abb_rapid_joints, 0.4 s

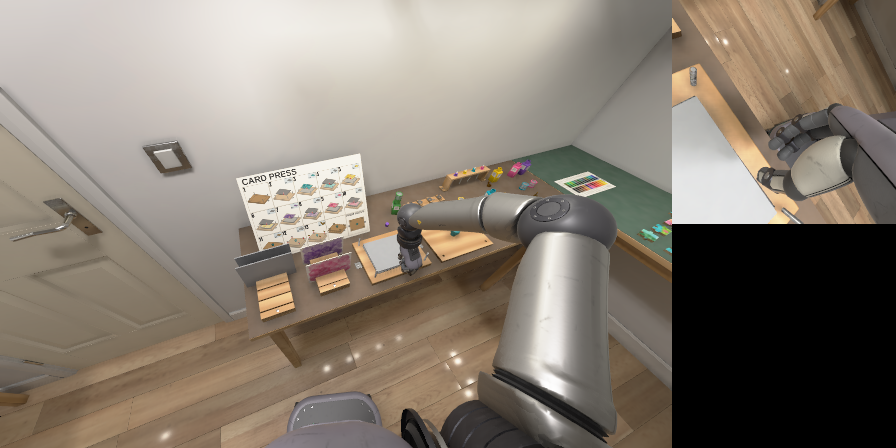R joints 115 37 28 89 118 61 5, 486 -254 881, 37 15 -92, -84 -37 -40, 18, tips 13 24 104, 20 54 105, 5 54 105, -8 34 55. Torso joints 825. Base. Head -5 49. Camera 129 -9 1495, 66 -6 -75, -9 -100 0
MoveAbsJ [114.5,37.5,27.9,89.0,118.4,60.9,5.4], vmax, fine, tool0;
g_MoveTo 17.9;
Set_thumb [12.8,23.9,104.4];
Set_index [20.2,54.4,105.0];
Set_middle [4.8,54.3,105.3];
Set_ring [-8.0,33.6,55.1];
Set_torso [825.3];
Set_base [0.0,0.0,0.0];
Set_head [-5.0,48.7];

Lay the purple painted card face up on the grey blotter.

MoveAbsJ [121.0,29.5,28.5,98.0,106.2,61.1,-8.3], vmax, fine, tool0;
g_MoveTo 17.5;
Set_thumb [12.1,24.0,104.4];
Set_index [20.8,53.8,104.9];
Set_middle [4.1,54.0,105.4];
Set_ring [-8.1,33.6,55.2];
Set_base [0.0,-0.1,0.0];
